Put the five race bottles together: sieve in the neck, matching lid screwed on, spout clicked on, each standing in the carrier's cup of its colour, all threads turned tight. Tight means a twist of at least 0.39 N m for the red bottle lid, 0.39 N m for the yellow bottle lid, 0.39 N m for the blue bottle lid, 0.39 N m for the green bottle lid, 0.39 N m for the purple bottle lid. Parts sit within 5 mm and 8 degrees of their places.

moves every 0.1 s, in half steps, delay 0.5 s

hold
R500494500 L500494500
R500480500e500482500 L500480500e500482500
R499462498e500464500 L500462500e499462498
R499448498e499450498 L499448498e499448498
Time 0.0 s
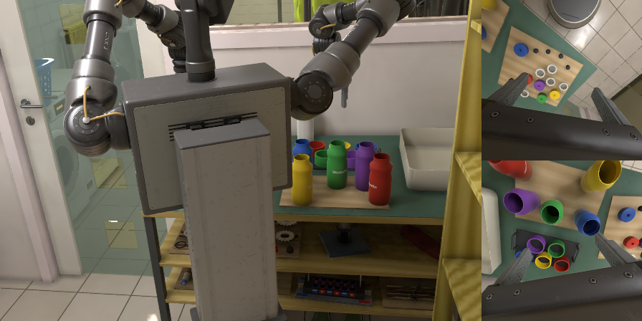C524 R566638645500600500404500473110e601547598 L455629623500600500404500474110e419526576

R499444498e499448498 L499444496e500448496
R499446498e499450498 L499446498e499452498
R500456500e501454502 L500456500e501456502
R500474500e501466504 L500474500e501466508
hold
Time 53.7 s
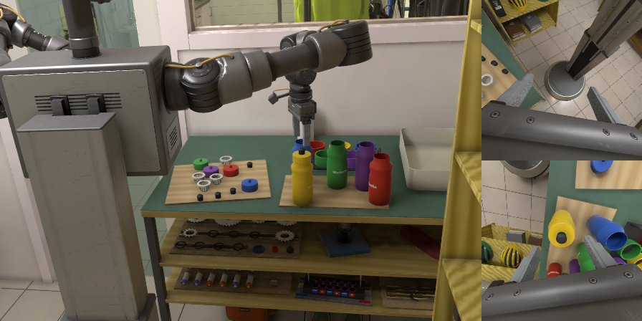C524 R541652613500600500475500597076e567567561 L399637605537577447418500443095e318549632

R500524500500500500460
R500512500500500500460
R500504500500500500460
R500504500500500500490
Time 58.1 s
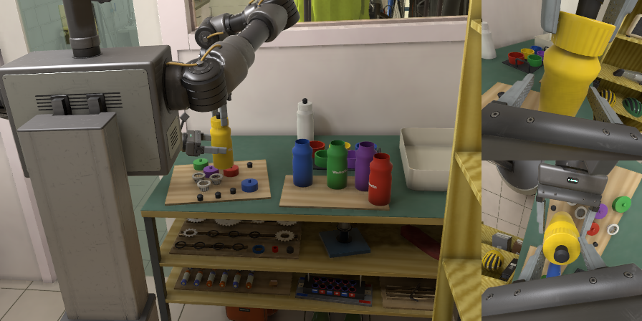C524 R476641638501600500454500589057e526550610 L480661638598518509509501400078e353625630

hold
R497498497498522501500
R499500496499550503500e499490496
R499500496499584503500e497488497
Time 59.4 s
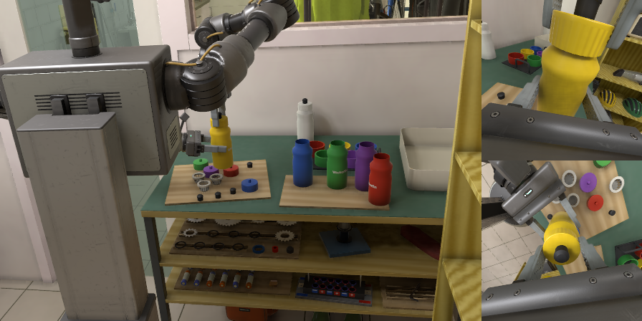C524 R476641638500600501546499589057e526550610 L480661638598517509509501400068e353625630

R499500496498624501500e503506501
R499500496496622501500e496490500 L501500502
R499500496496622501500e493486498
R497500497496622501500
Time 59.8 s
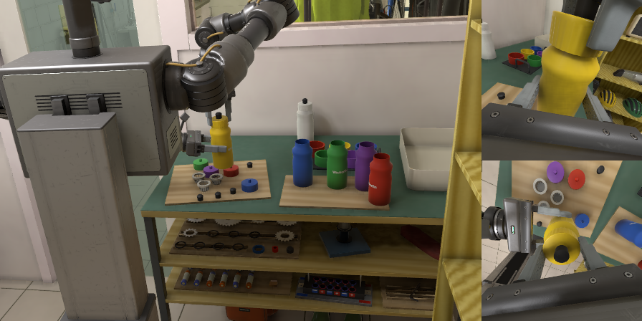C524 R476641638500600501596499529057e526550610 L480661638598517509509501400068e353625630

R497500497498624501500
R499500498498622501500e503512503
R499500498498622501500
R499500498496622501500e496490500
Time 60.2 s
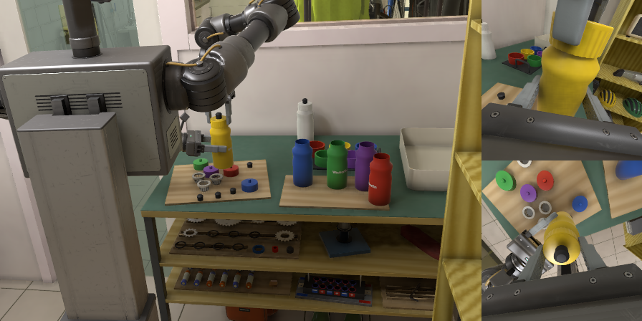C524 R476641638500600501587500451057e526549610 L480661638598517509509501400068e353625630

R499500496496624501500
R499498496496622501500e497494499
R499500496496622501500
R499500498496622501500
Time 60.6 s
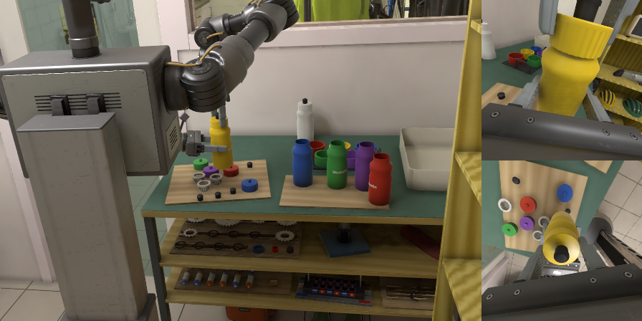C524 R476641638500600501525501403057e526551610 L480661638598517509509501400068e353625630

R499500498496610501500e503510501
R499500496496596501500
R499500496496572501500
R496498495496550501500
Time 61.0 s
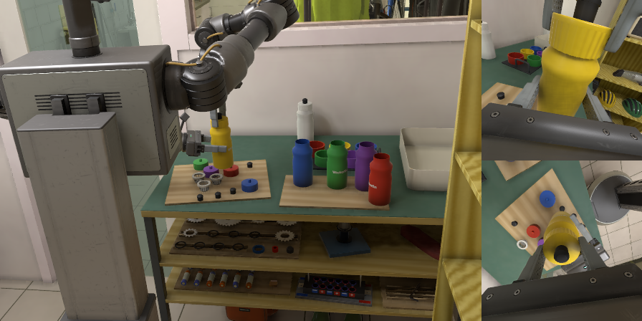C524 R476641638500600501448501415057e526550610 L480661638598517509509500400068e353625630

R499498496498534501500
R500500500500494500500 L500500500500498500500
hold
hold
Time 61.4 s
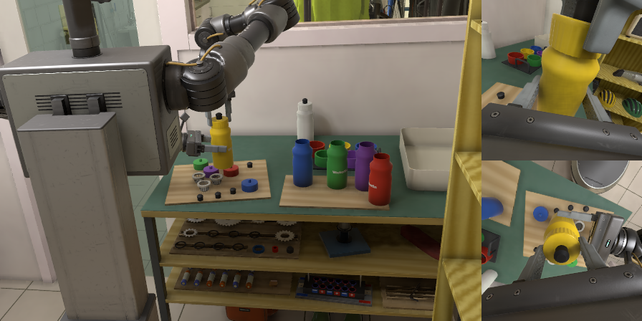C524 R476642638501600501406501467057e526552611 L480661638598517508508500400068e353625630

hold
hold
R498500501500496500516e497492499
R500500500500494500500e497484497
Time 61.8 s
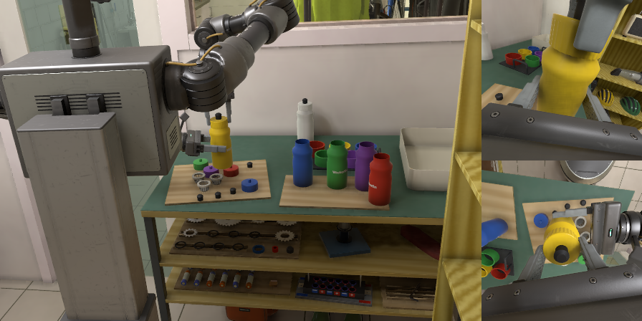C524 R476642638500600501403500478057e526552611 L480661638598517509509501400067e353626630

R500498500500484500500e494478496
R499498498500472500500
R499500498498448501500
R499500498495424498500e486486503
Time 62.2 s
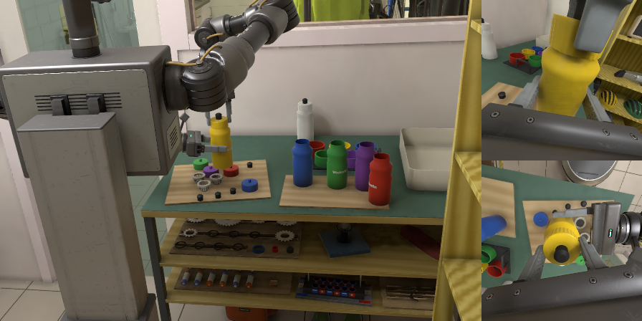C524 R476642638500600500403500476061e526552611 L480661638598517510510501400067e353626629

R500500500493402494500
R501500502492388490500
R500500500490384485500e447476519
R500500500491384478500
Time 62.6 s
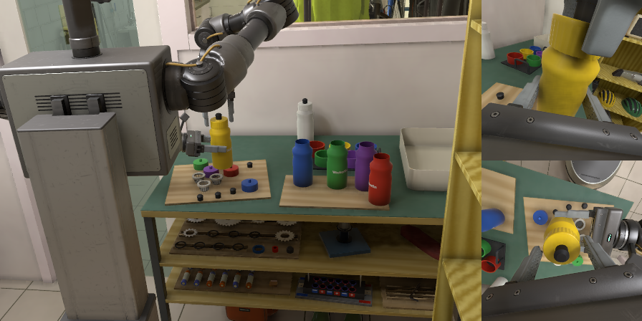C524 R476642638500600500409500459073e525549610 L480661638598517508508500400067e353625630

R502500499495384470500
R502500499499388466500
R503498501507392463500e426470514
R503498503513396463500
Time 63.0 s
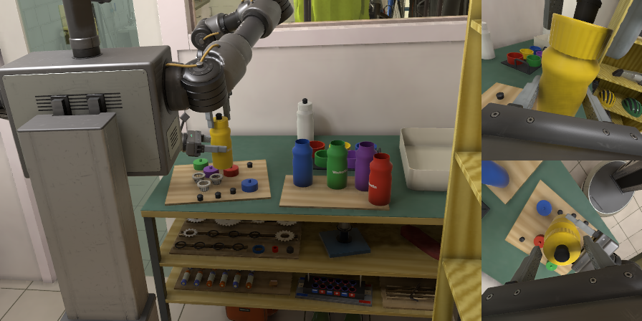C524 R476642638507600497456500410073e519546613 L480661638598517508508500400067e353625630

R501500504519406467500
R501500502521420472500
R501498502518442480500e457488504
R501500502512464487460e457478500
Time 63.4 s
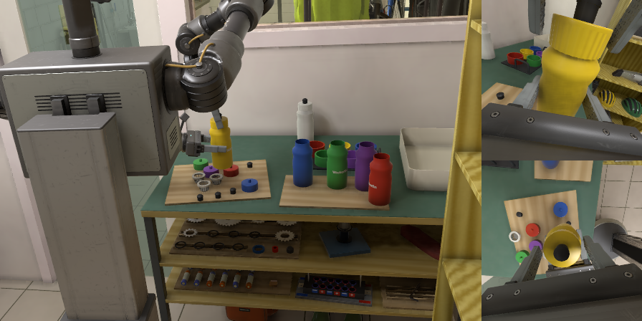C524 R477642638527596509529501404073e505541617 L480661638598517508508500400067e353625630

R499498503506484493460
R497500499502494499460
R499500498500500500460
R500500500500500500490
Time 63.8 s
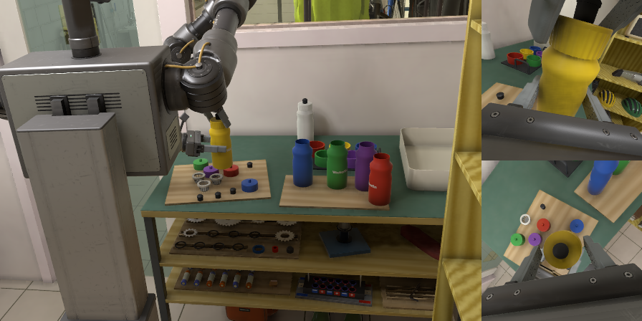C524 R477642639533587538575500434073e495539618 L480661638598517508508500400067e353625630

R502500499500500500490
R500500500501500502490
hold
hold
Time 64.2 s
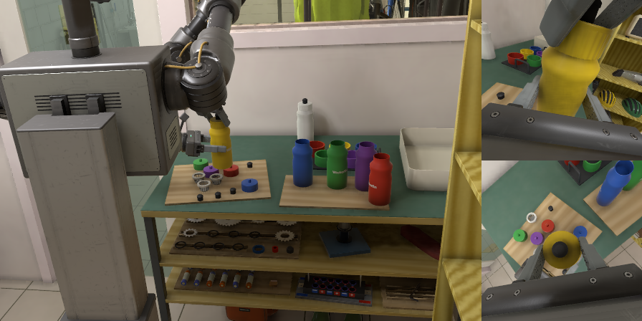C524 R477642639532585542580500439057e492536618 L480661638598517508508501400067e353625630

R498498501500500500500
hold
R500500500
hold
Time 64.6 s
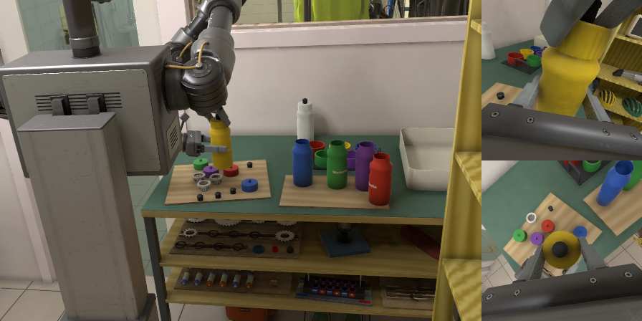C524 R477642639532585542580500439057e492537618 L480661638598517508508501400067e353625630

R499500498
hold
B500500505
B500500519
L498498501 B500500538
R494500502 L494498502 B500500554
R490498502 B500500560
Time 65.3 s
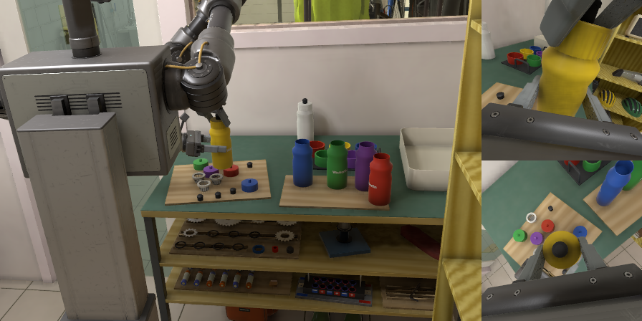C524 R477642639532585542579500439057e491537618 L480661638598517508508501400067e353625630

B500500557
B500500546
B500500527
R508500499 L508500499 B503500504
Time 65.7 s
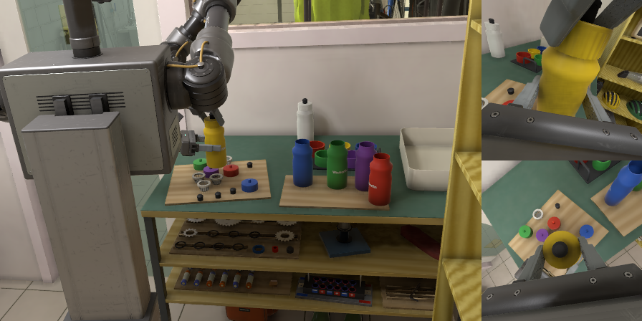C524 R466642645528585545585500447057e482537625 L470661644597518517517501402067e344625624

R510502498 L510500498 B511500480
R507502502 L507502502 B522499460
R505504507 L507504506 B530499447
R504506509 B532498445
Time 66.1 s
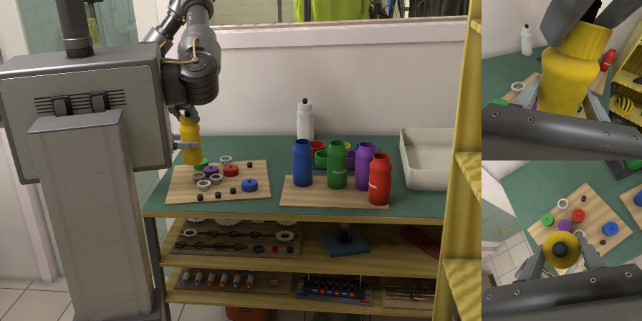C524 R448642651522584549591500459057e468537634 L452661651594517530530500405067e330625614

R502504506 B528499452
L501498497 B519499467
hold
R490492487 L491490488
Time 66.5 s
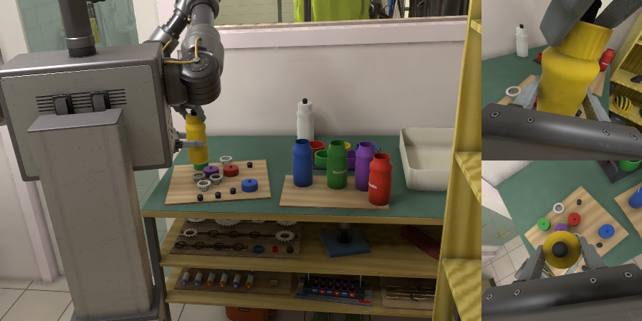C524 R460641653527584547587500450057e478537636 L464660653596517521521501402067e339625629

L490492491
hold
L502502506
hold
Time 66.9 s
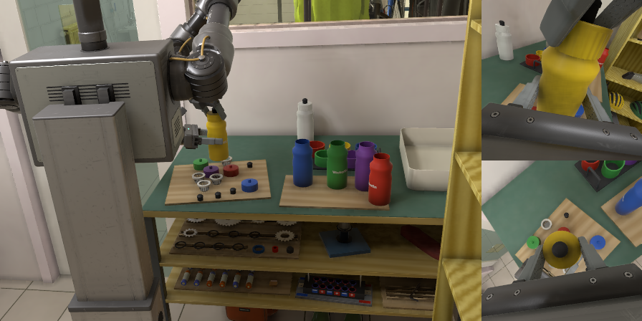C524 R474643658531585543581500442057e488537637 L477662657598518511511500401067e350625644

hold
hold
hold
hold
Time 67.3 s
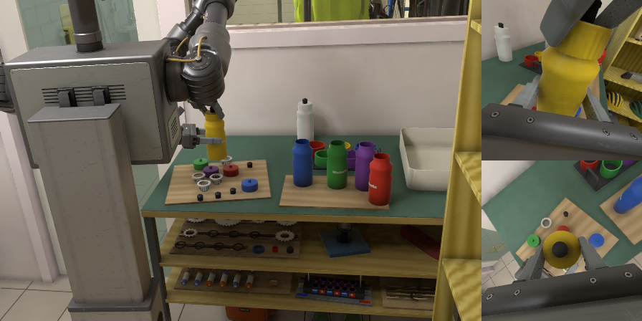C524 R471642657531584544582500442057e487537636 L475661656598517512512501401067e349625643

hold
L501502502500500500529
hold
hold
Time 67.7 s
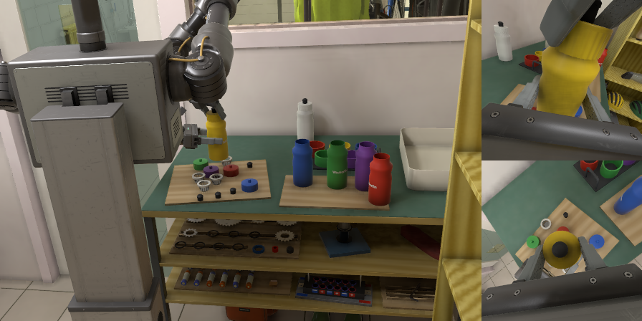C524 R472642657531585544582500442057e488537637 L476661656598517511512501401067e349625643

hold
L499500498
hold
L498500501
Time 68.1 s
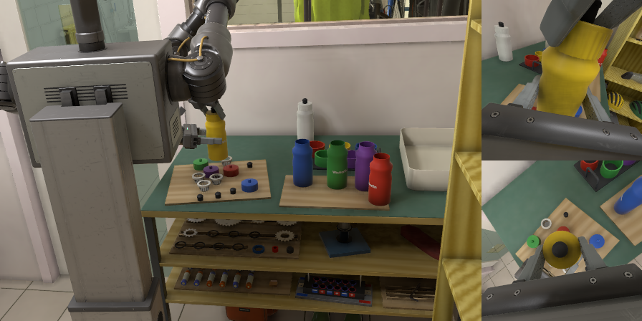C524 R472642657531585543582500442057e487537637 L476661656598517512512501401080e349625643

L488498498
L471494497498500501500
L445490492
R503498501 L425486491
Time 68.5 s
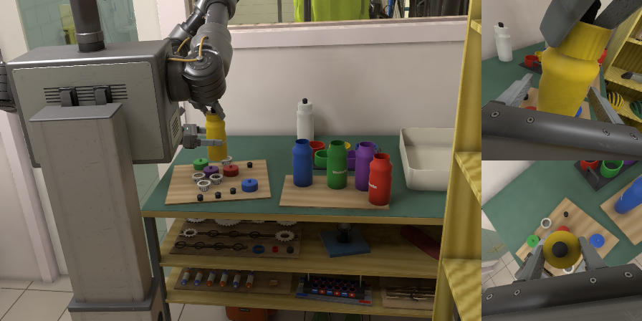C524 R472642657531585543582500442057e488537637 L475661656598517512512501401096e349625643

R513496506 L419482485
R534494515 L428480477
R566488526 L458476459
R596486535 L485470441500500500500
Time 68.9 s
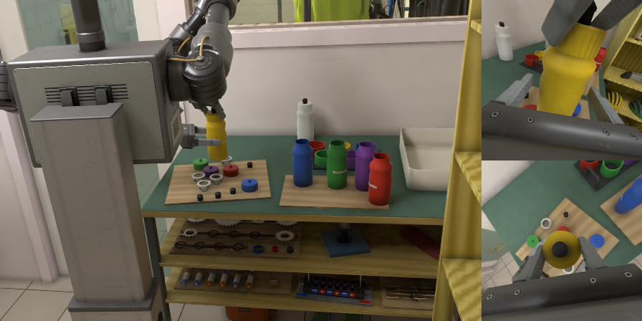C524 R472642657531585543582500442057e488537637 L471660655598518511512500401096e344625644

R619482546 L504466428e493500498
R632484551 L508466428
R635484554e650534432 L506474444
R636488556502502499500e642552429 L501482465
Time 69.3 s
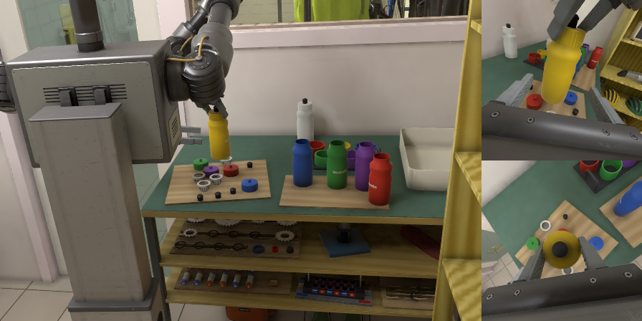C524 R477641660531585543582500442057e496537635 L457656651598517512512500401096e330622644

R633496555e624564432 L499492486
R634502557e605572435
R634508557e587572442
R636514556e569574451
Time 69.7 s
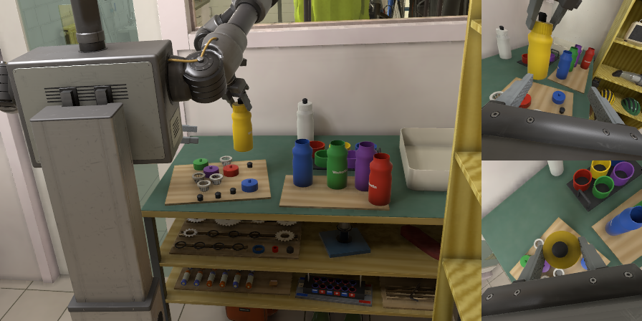C524 R502638669531585543581500442057e524540624 L458650638598518512512500401096e329623643

R633518555e549558461
R633524555e535554473
R630528556502500499500e520550490
R628534557
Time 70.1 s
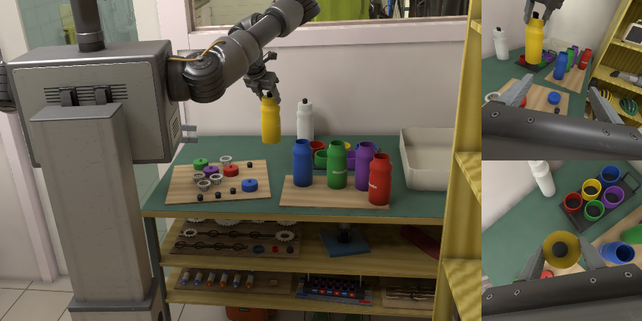C524 R528638679531585543581500441057e545553611 L457649636598517512512500401096e329623643

R627540555
R623542555502500499500
R610540551
R593532545
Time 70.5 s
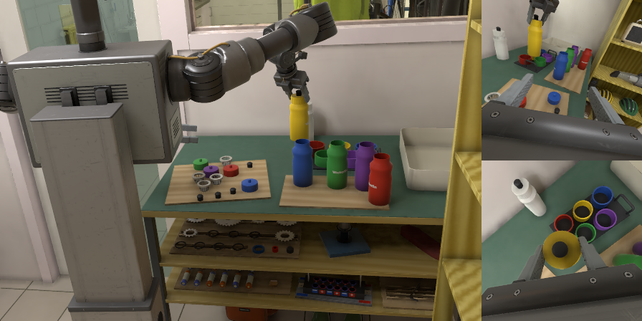C524 R554642689531585543581500441057e552563606 L457649636598517512512500401096e329623643

R562522532
R534512521
R511506511
hold
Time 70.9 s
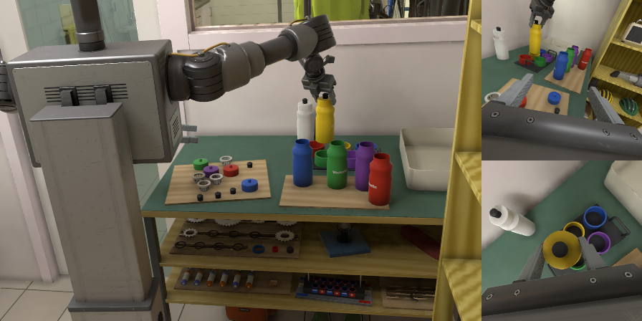C524 R579651699531585542580500440057e550572611 L458649636598517512512500401096e329623643

hold
R496498501
hold
R498504501
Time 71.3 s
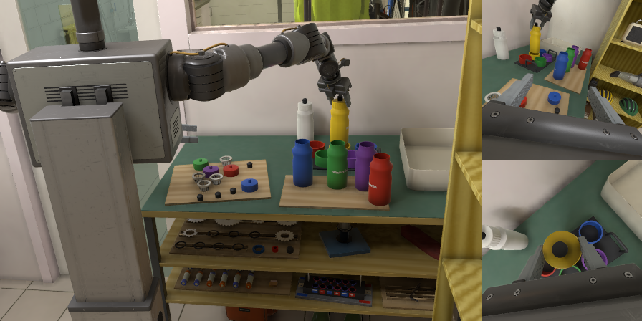C524 R588654703532585543580500440057e545577617 L457649636598517512512500401096e329623643

R499512498
R499520498
R499520498
R499518498
R500516500
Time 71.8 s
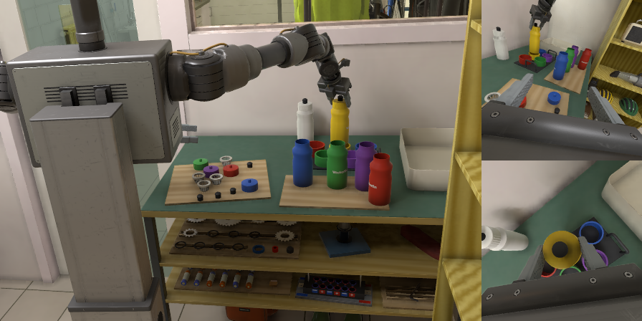C524 R588654703532585543580500441057e544578618 L457649636598517512512500401096e329623643

R500512500
hold
hold
hold
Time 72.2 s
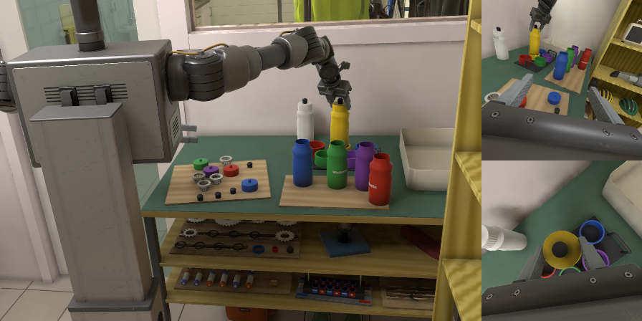C524 R588658703532585543580500441057e544580618 L457649636598517512512500401096e329623643

hold
hold
R497496499
hold
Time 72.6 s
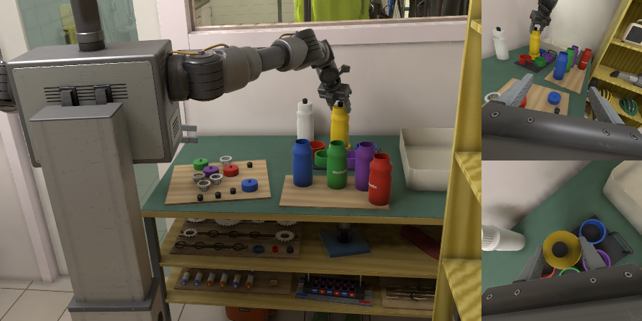C524 R588660703532585543580500440057e544581618 L457649636598517512512500401096e329623643

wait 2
R500514500
R500528500501502502500
R500536500
R500530500
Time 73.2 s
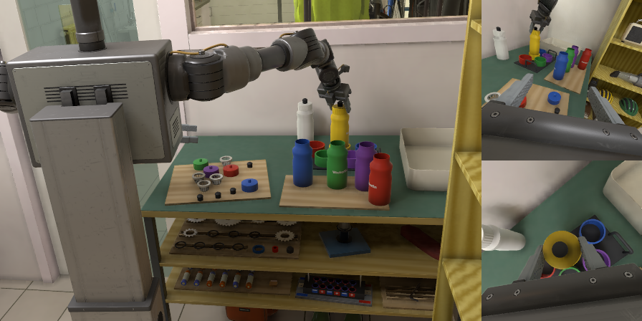C524 R588660703532584543580500440057e544581618 L457649636598517512512500401096e329623643

R500522500
R499514498
hold
hold
hold
